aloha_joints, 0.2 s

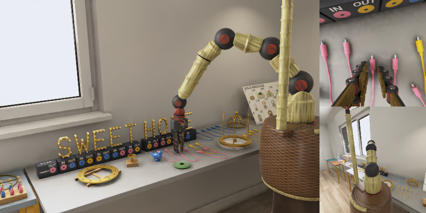R joints -45 39 27 83 -5 29 56, 480 434 29, 5 -1 -100, -12 -99 0, 22. Torso joints 244. Base. Camera -957 1353 671, 85 -47 -22, -49 -87 -3
[-0.786, 0.678, 0.470, 1.456, -0.089, 0.500, 0.979, 0.17, 0.244, 0.000, 0.000, 0.000]

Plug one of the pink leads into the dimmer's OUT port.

[-0.785, 0.692, 0.475, 1.448, -0.092, 0.487, 0.985, 0.17, 0.244, 0.000, 0.000, 0.000]
